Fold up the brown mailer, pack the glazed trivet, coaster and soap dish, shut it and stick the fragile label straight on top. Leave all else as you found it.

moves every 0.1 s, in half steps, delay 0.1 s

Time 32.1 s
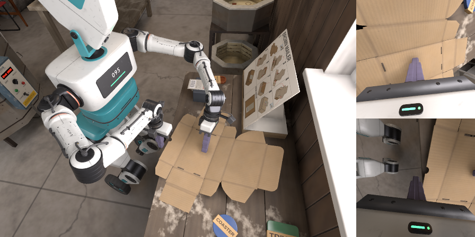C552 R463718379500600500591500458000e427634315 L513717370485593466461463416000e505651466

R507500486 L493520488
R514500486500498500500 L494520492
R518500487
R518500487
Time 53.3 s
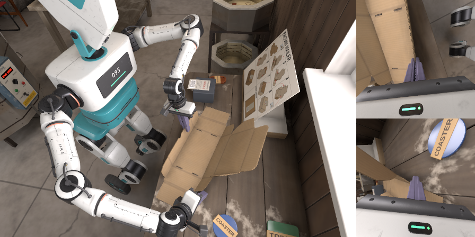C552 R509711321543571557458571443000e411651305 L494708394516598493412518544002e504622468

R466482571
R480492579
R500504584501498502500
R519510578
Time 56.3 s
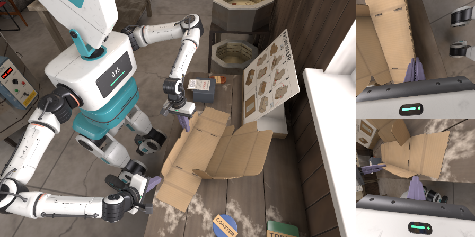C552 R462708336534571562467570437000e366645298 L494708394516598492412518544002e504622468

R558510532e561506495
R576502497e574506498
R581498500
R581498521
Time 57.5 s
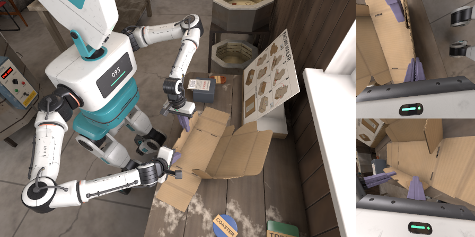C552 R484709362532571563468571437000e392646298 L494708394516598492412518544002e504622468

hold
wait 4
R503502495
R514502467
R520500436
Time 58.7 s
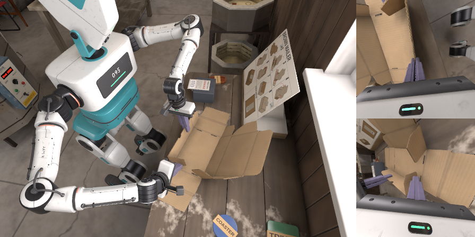C552 R484708346531571564468571437000e390647298 L494708394516598492412518544002e504622468

R459480414502500499500e459488495
R453496414503500497500e461494497
R451508413504500499500e467502499
R451510413504500499500e472506500
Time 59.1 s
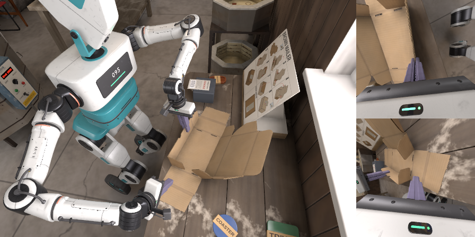C552 R475704328532569564469572438000e380646297 L494708394516598492412518544002e504622468

R449512415e479500500
R453510419502500499500
R472504451502500499500
R490502485
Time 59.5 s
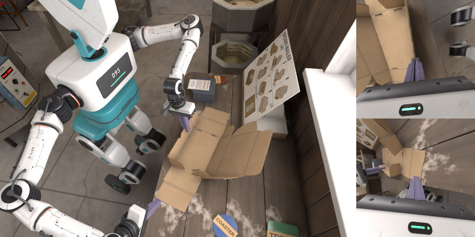C552 R466706311533567566470574440000e376646297 L494708394516598492412518544002e504622468

hold
hold
hold
hold
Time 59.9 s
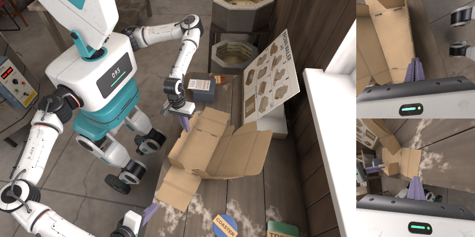C552 R463707307534567566470574440000e375647297 L494708394516598492412518544002e504622468

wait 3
R503508503503500500500 L509484498505500512500
R502516506 L516464494511500522500e497490497
R502520506502500499500 L519452492513500525500e497492490
R501520504503500497500 L518450490512500524500e496498483
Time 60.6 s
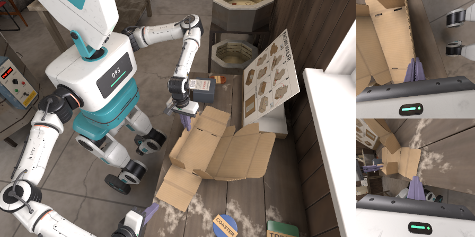C552 R464708308533566567470575441000e376647297 L496704393508600497411509545002e504621468

R501520504 L518452493512498524500e495502475
R502518509502500499500 L518456493511498522500e492500472
R510514521 L509474495506500513500
R514512532 L503490497
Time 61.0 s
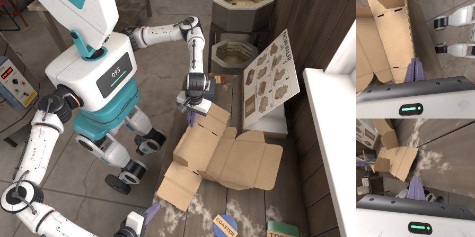C552 R464712309534565568471576442000e377649297 L500694391489599506411488544002e503621462

R519510539
R520508536 L500504500499500498500
R515498524498500501500 L493522504494498490500
R509484511494500502500 L486542509489498481500
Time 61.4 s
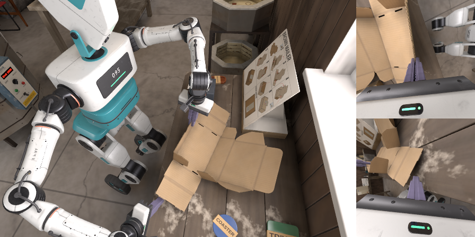C552 R468715317534565568471576442000e377650297 L500692391488599506411487544002e503621462

R508478504491500505500 L481548511488500476500
R508478504491500505500 L479548510488502476500
R508480504493500504500 L481548508489502478500
R511476504493500504500 L481544508490502479500e501498504
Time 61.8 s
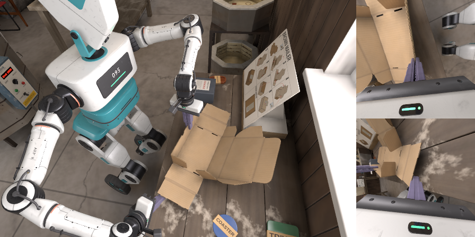C552 R470711319532569565469572438000e378648297 L496702393506600497410507544002e504621468

R524458513491500505500 L487528506e499494498
R536442524488500505500 L493510504499502498500
R545440535491500505500
R549446542495500504500 L498504501
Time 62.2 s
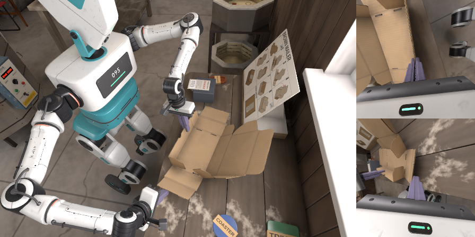C552 R474702321530575559467566433000e381644297 L494708394517598492411519542002e504620468

R549462552
R547482562e541488505
R539518561e534496506
R531546555
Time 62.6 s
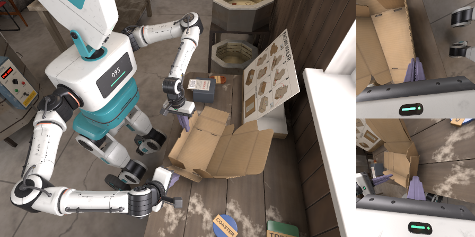C552 R485694333528577558466564431000e391640298 L494708394517598492411519543002e504620468

R522556542
R516548531
R507532518
R497514505
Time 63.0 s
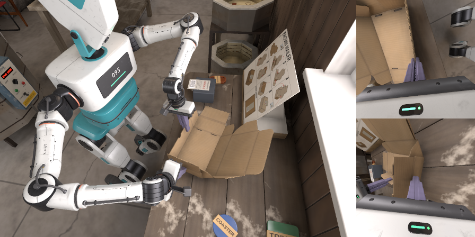C552 R490703342528576558466564432000e396643299 L494708394517598492412519543002e504620468

R465500498
R429498497
R414498497
R413498500
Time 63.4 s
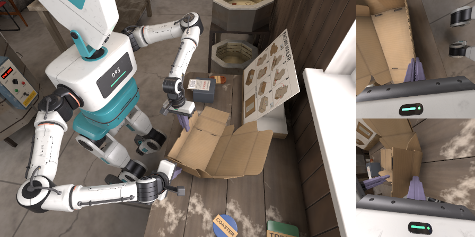C552 R485705343528577558466564431000e389644298 L494708394516598492412518544002e504620468

R415498501
R419498503497496500510
R444490508485482494509
R473480515471464488516e499482498
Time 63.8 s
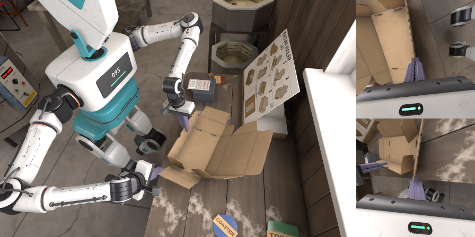C552 R464704343529577557467564431000e370643297 L494708394516598492412518544002e504620468

R493472519462454485500e527478498
R500470521459452485514e540478498
R504470520459452485500e543478498
R507472520460452484509e548478501
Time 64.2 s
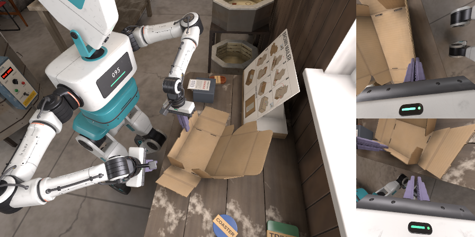C552 R460700346523586545493548413010e373639297 L494708394516598492412518544002e504620468

R511478522462450485500e555478503
R518484524463450487500e563474507
R525490526465448493500
R529496528466446497500
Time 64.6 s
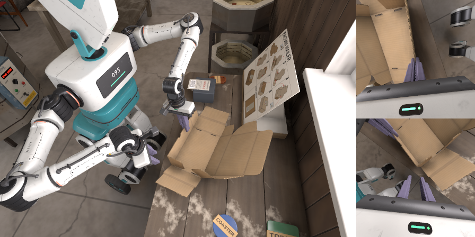C552 R463694352520595523536515408029e385634297 L494708394516598492412518544002e504620468

R533502530466444500500
R537508532467444501500
R539510530469444500500
R536514527470448499500e575482539
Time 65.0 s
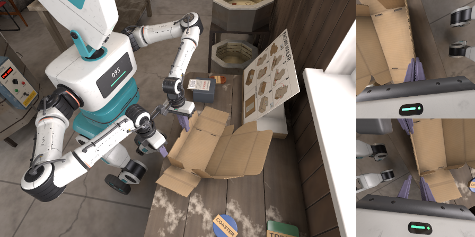C552 R469694357515599507567495426029e405629303 L494708394516598492412518544002e504620468

R528528518477462498500e555494532
R523544509487478498500e534512519
R517558501496492498500e518522509
R510558497500498500470 L500504500501500502528
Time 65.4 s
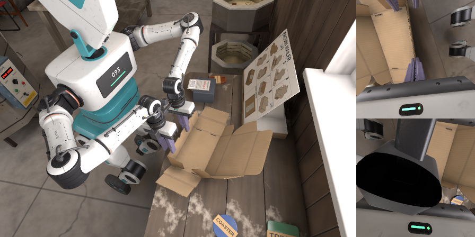C552 R476700362516598493588483456029e418628310 L494708394516598492412518544002e504620468

R506536498
hold
hold
hold
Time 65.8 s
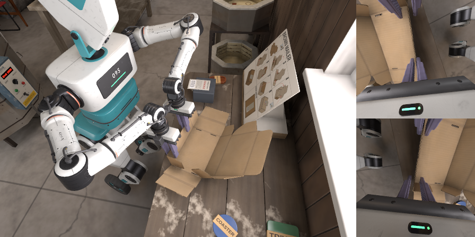C552 R478708362516599493588483457029e419632310 L493708394516598492412518544019e504620468

hold
hold
hold
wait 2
L495456507
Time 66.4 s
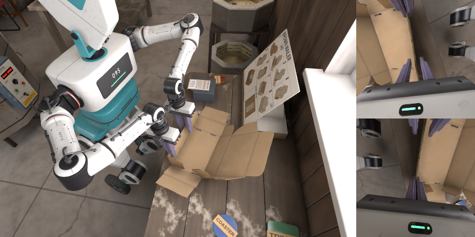C552 R478708362516598493588483457002e419632310 L494708394516598493412517544030e504621468

L490420516498496501492
L496432535491476511500
R500502500 L505468553484456521483e506496591
L514488564482448525500
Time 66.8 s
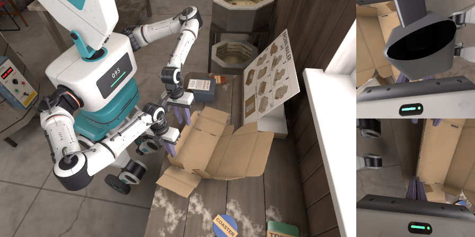C552 R478708362516598493588482457002e419632310 L492696398513599491408516536023e504616475

L516494565481446527494
L514498564482444528500
L518498561482444528495
L515506552483444530500
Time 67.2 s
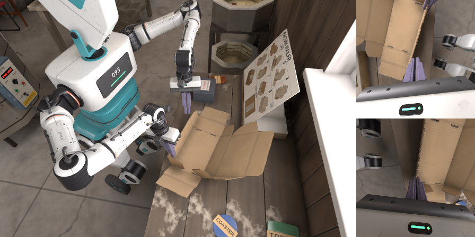C552 R478708362516598493588483457002e419632310 L496694412500598479400499495005e503620501

L513514544486446530500e472530581
L513520534490448535500e475526560
L513524525493448538500
L514530520495448538500
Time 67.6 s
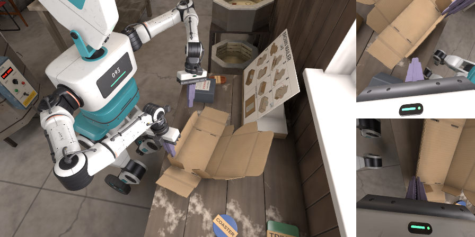C552 R478708362516598493588483457002e419632310 L498696421490594467411477461000e497628519

L511532517495448538500
L511532509494448539500
L507532499494452536500
L495534473495470522500
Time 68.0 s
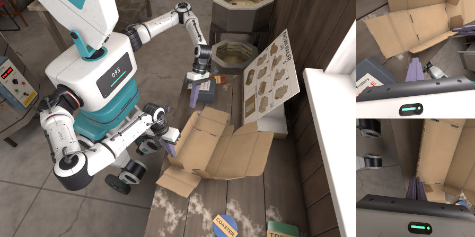C552 R478708362516598493588483457002e419632310 L501703425478586455448450430000e494634527

L489534447496490508500e526504460
L518522440490500506500
L551506446481500508500
L551500439478500511500
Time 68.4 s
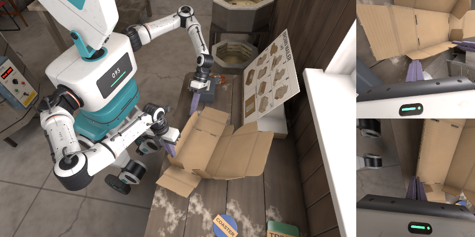C552 R478708362516598493588482457002e419632310 L500710418474582449464443426000e497637521

L534498422479500510500
L506498417487498503500
L480498423494498500500e520496449
L449496443
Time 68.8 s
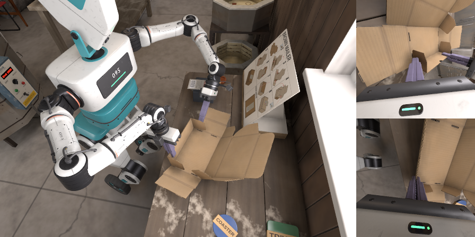C552 R478708362516598492588482455002e419632310 L509710401468571437469430436000e503643511

L432496466
L453498487
L483500499
hold
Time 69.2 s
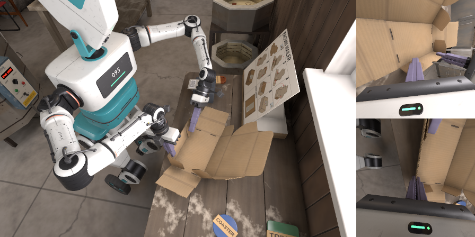C552 R478708362516598493589483457002e419632310 L498709392469571436469429436000e504641506

L498502501
hold
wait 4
L504500502
L533502511
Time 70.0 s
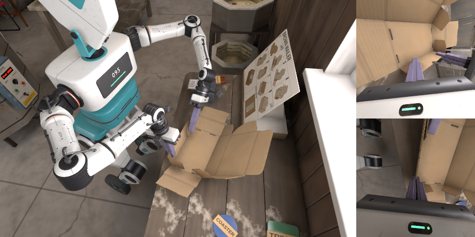C552 R478708362516599493589483457002e419632310 L498709392469571436469429437000e504641506

L565502524
L569498544
L558492563
L562482568e487492534
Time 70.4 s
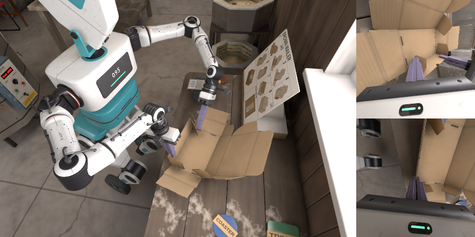C552 R478708362516598493588483457002e419632310 L509709398469571437469429437000e503643509

L573476562500498500500
L578484539504488499500
L576496519509478498500
L577506501510470497500
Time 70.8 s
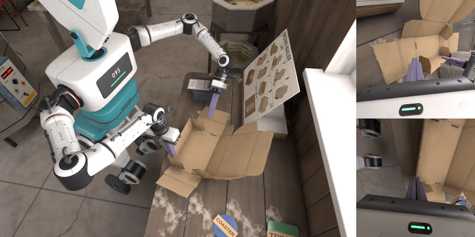C552 R478708362516598493588482457002e419632310 L524706411471571436471430435000e501642514

L573510491510468497500
L546508493506480498500
hold
hold
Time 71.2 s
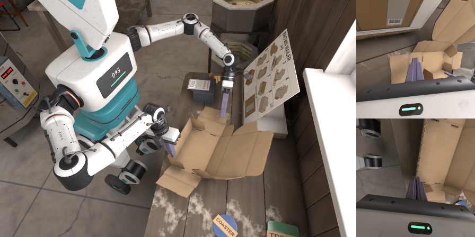C552 R478708362516598493588482457002e419632310 L538707410485576436484435426000e503641511

hold
Re500498500 L532506494504484499500e506488485
L564512486509472498500
L572516471516474497500
